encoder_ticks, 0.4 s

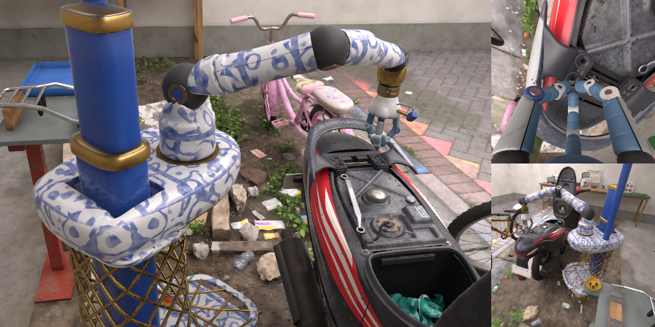R joints 66 67 63 77 -59 72 -136, 533 -300 81, 0 1 -100, -73 68 1, 7, tips 0 -12 146, 11 6 146, -9 5 145. Torso joints 478. Base. Camera -696 -799 705, 68 55 -49, 64 -77 3
2794,2808,2768,2922,1372,2867,499,7,0,-12,146,11,6,146,-9,5,145,478,0,0,2048

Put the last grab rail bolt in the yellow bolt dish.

2834,2718,2782,3046,1396,2807,678,0,0,-3,141,0,-5,137,0,1,141,478,0,0,2048
